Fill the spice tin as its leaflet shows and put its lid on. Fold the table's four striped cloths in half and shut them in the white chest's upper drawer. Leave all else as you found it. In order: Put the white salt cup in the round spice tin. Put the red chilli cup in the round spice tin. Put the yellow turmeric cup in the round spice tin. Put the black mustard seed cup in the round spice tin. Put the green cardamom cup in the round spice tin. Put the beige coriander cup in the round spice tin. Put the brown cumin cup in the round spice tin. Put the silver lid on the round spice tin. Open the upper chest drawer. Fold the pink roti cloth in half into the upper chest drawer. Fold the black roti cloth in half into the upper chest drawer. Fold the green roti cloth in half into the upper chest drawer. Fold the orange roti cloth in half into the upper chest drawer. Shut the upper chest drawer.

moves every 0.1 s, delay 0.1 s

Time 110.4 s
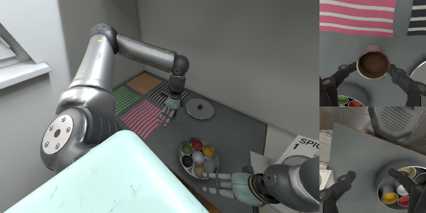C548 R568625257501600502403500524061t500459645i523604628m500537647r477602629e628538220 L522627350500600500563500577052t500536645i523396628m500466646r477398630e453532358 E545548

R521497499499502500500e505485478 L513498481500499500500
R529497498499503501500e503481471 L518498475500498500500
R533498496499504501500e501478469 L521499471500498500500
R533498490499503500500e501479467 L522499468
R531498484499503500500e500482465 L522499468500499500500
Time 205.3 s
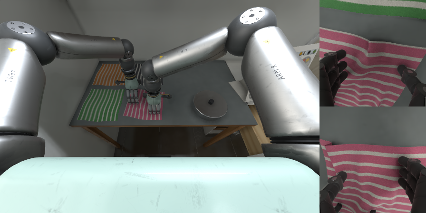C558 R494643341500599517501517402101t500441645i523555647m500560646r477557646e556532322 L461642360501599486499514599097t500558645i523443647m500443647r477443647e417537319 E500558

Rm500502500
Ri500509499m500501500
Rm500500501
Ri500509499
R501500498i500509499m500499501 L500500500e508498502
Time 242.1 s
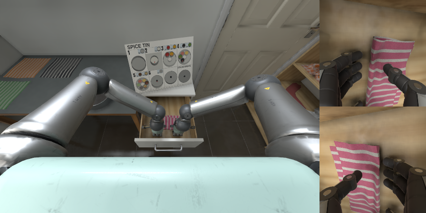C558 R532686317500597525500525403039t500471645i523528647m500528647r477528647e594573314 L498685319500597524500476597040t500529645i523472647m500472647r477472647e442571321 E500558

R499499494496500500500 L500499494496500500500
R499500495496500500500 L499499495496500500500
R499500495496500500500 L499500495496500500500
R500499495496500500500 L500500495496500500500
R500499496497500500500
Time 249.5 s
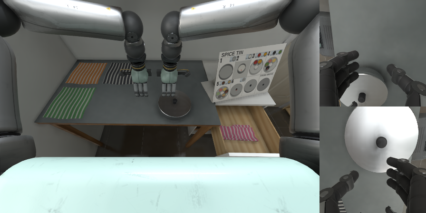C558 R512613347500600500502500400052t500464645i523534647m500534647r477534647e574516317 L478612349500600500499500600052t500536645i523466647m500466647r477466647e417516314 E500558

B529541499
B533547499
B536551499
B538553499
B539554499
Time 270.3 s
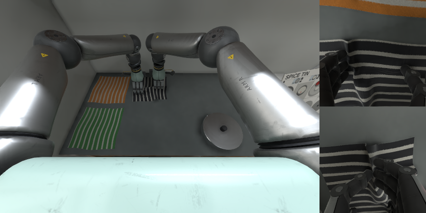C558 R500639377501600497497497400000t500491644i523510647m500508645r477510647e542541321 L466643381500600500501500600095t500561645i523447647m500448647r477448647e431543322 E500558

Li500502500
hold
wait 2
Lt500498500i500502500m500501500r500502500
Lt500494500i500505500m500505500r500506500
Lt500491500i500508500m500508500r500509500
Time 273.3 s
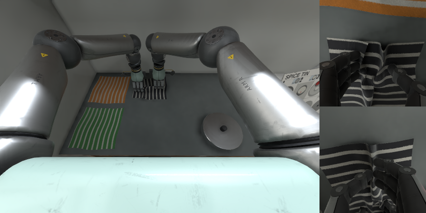C558 R500639378501600497497497400000t500491644i523510647m500508645r477510647e542541321 L466643381500600499501501600068t500543648i523459650m500458649r477457649e430543322 E500558

Lt500533494i500475496m500477497r500478497
Lt500527491i500490498
Lt500520491m500496499
Lt500511494
Lt500504498i500501500
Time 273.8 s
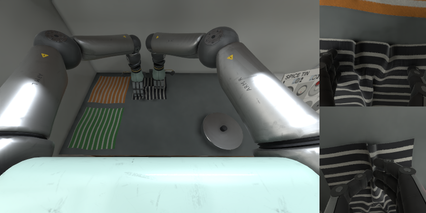C558 R500640377501600497497497400000t500491644i523510647m500508645r477510647e542541320 L466644381500600499501501600126t500582641i523427647m500428647r477429647e431544322 E500558

Lt500495503
Lt500492505
Lt500492504
L501499500
Lt500495502
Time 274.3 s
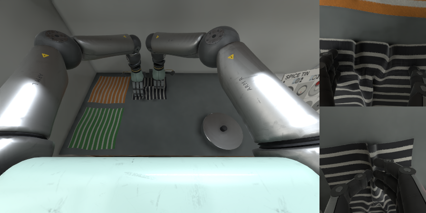C558 R500639377501600497497497400000t500491644i523510647m500508645r477510647e542541321 L466643381500600499501501600126t500577644i523428647m500428647r477429647e431544322 E500558

hold
Lt500496501
L500500499t500496501
Lt500496501
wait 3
L500500499
hold
hold
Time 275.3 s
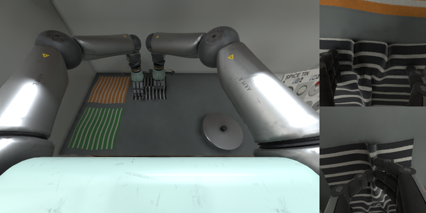C558 R500639377501600497497497400000t500491644i523510647m500508645r477510647e542541321 L466643382500600500501500600126t500573645i523428647m500428647r477429647e431544322 E500558

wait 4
Lt500499501
hold
hold
hold
L500500499
hold
hold
hold
L500499498
L500498498t500501500
L500495499
L500493499
L501492499
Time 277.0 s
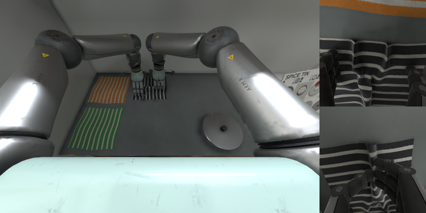C558 R500640377501600497497497400000t500491644i523510647m500508645r477510647e542541321 L466642382500600499501501600126t500574645i523428647m500428647r477429647e431543322 E500558

L501492498
hold
L500497499
L500499499
hold
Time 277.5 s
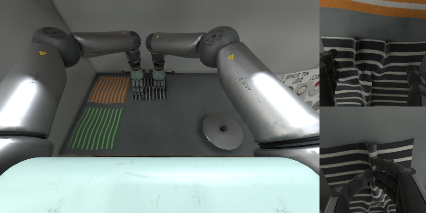C558 R500639377501600497497497400000t500491644i523510647m500508645r477510647e542541321 L466640382500600499501501600126t500574645i523428647m500428647r477429647e431542322 E500558

hold
hold
hold
L501499499
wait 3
Lt500497500i500503500m500503500r500503500
Lt500494500i500507500m500506500r500506500
R501498498 L500498499t500491500i500509500m500509500r500509500
Lt500490499i500510499m500510499r500510499
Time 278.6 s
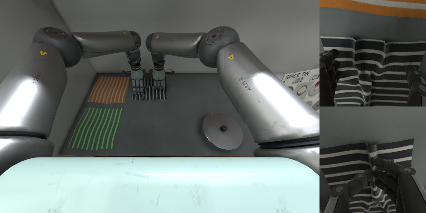C558 R500639377501600497497497400000t500491644i523510647m500508645r477510647e542541321 L467640382500600499501501600120t500570646i523433647m500433647r477433647e432542322 E500558

Lt500491499i500510499m500510499r500511499
Lt500493500i500511500m500510500r500511500
Lt500494499i500505500m500505500r500505500
Lt500494499i500505500m500505500r500505500
Lt500493499i500503500m500504500
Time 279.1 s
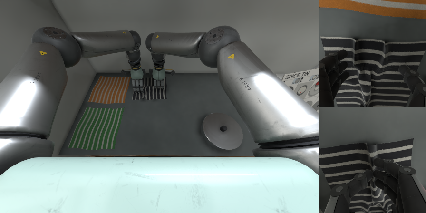C558 R500639377501600497497497400000t500491644i523510647m500508645r477510647e542540321 L466640382500600499501501600095t500558645i523447647m500446647r477447647e432542322 E500558

Lt500501500i500503500m500503500r500503500
Lt500502500r500501500
Lt500499500m500501500
Lt500498500r500501500
Lt500494500i500503500m500503500r500503500
R501498499 Lt500497500i500500501m500501500r500500501
R501496499 L500497498t500497500i500499500r500499500
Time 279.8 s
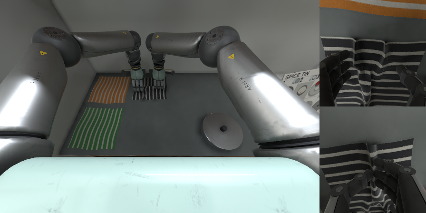C558 R500639377501600497497497400000t500491644i523510647m500508645r477510647e542540321 L466640382500600499501501600085t500553645i523450647m500450647r477451647e432542322 E500558

R501494498 L500496499t500499500i500499500
R501493498 L500495499
R502493499 L501495499
R502493499 L501495499
R501493499 L500495499
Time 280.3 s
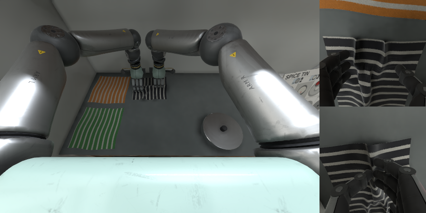C558 R501636378501600497497497400000t500491644i523510647m500508645r477510647e542539320 L466638382500600499501501600085t500552645i523450647m500450647r477450646e432541322 E500558

R501493498501500501500 L500495499
R501493498 L500495499
R502493499 L501495499
R501493499 L500495498
R501493499 L500495498
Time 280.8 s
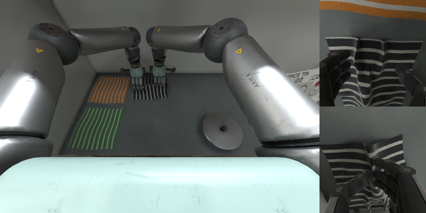C558 R501632378500600498497498400000t500491644i523510647m500508645r477510647e544536321 L466635382500600499501501600085t500552645i523450647m500450647r477449646e431539322 E500558

R501493498 L500495499
R501493498 L501495499
R501494498
R501497498 L500498498
L500498498
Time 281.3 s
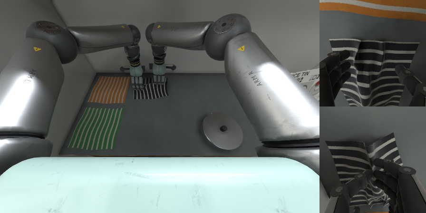C558 R501630378500600498497498400000t500491644i523510647m500508645r477510647e544534320 L466634382500600499501501600085t500552645i523450647m500450647r477449646e431538321 E500558

hold
R501499498
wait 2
Lt500496500i500503500m500504500r500504500
Lt500492500i500507500m500507500r500507500
L501500498t500489500i500510500m500510500r500510500
Lt500490500i500511500m500511500r500511500
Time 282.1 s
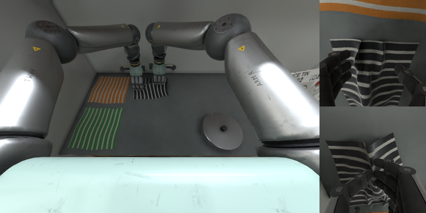C558 R501630378500600498497498400000t500491644i523510647m500508645r477510647e544534320 L466634382500600499501501600073t500547645i523456647m500456647r477455646e431538321 E500558

Lt500492500i500512500m500512500r500512500
L500499499i500512500m500512500r500512500
Lt500493500i500511500m500511500r500512500
Lt500491500i500505500m500505500r500505500
Lt500489500i500505500m500504500r500505500
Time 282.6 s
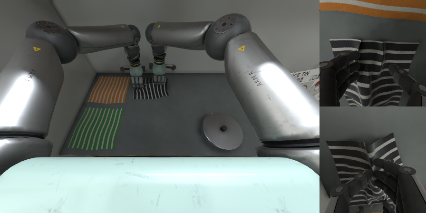C558 R501630378500600498497498400000t500491644i523510647m500508645r477510647e544534320 L466634382500600499501501600050t500538645i523470647m500471647r477471647e431538321 E500558

Lt500497500i500502500r500502500
Lr500501500
Lt500498500i500501500r500501500
L501499498
L501500498t500494499i500503500m500502500r500502500
L502501497t500498500i500501500m500501500r500501500
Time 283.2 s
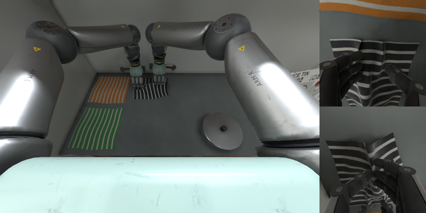C558 R501630378500600498497498400000t500491644i523510647m500508645r477510647e544534320 L467634382500600499501501600039t500530645i523474647m500474647r477474647e431538321 E500558

L502501497t500498500i500501500m500501500r500501500
L502501497i500499500m500499500r500499500
hold
L502501498
L502501498
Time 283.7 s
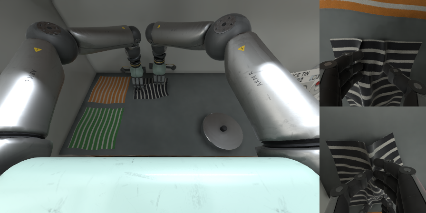C558 R501630378500600498497498400000t500491644i523510647m500508645r477510647e544534320 L467635382500600499501501600037t500528645i523474647m500474647r477474647e431539322 E500558

L502501497e502508501
L502500497e500509501
L502501497e501507501
Le504505501
L502501497
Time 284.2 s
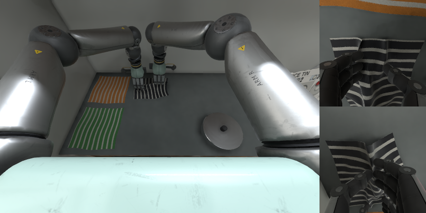C558 R501630378500600498497498400000t500491644i523510647m500508645r477510647e544534320 L468636381500600499501501600037t500528645i523474647m500474647r477473647e431541322 E500558

L503501497
L502501497
L502501498
L501502498
L501504498
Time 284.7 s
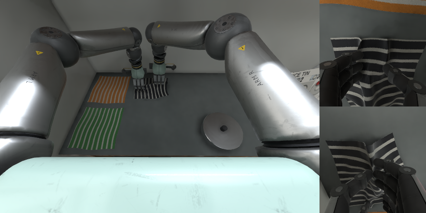C558 R501629378500600498497498400000t500491644i523510647m500508645r477510647e544534320 L469637380500600499501501600037t500528645i523474647m500474647r477473647e431542322 E500558

L500505499
L500506499
L500506498
L501506498
L501506498
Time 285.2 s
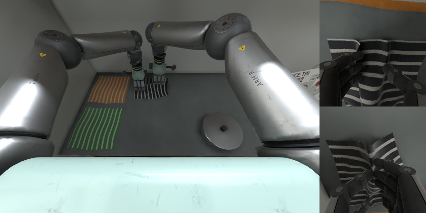C558 R501629378500600498497498400000t500491644i523510647m500508645r477510647e544534320 L469640380500600499501501600037t500528645i523474647m500474647r477473647e431544322 E500558

L500506499
L500504499
L500502499
L500501498
hold
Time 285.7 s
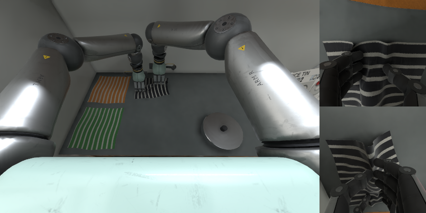C558 R501629378500600498497498400000t500491644i523510647m500508645r477510647e544534320 L469643380500600499501501600037t500528645i523474647m500473647r477473646e431545322 E500558

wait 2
Lt500498500i500502500m500502500r500501500
Lt500495500i500505500m500505500r500505500
Lt500491500i500509500m500508500r500508500
Lt500488500i500511500m500511500r500511500
Lt500487500i500511500m500511500r500512500
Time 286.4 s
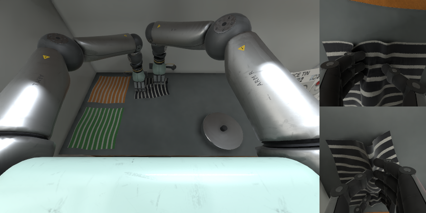C558 R501630378500600498497498400000t500491644i523510647m500508645r477510647e544534320 L469643380500600499501501600025t500523645i523481647m500481647r477479647e431545322 E500558

L500501498t500494500i500505500m500505500r500505500
Lt500494500i500504500m500505500r500505500
Lt500496498i500502499m500502499r500502499
Lt500493498i500504499m500503499r500503499
Lt500492497i500504499m500503499r500504499
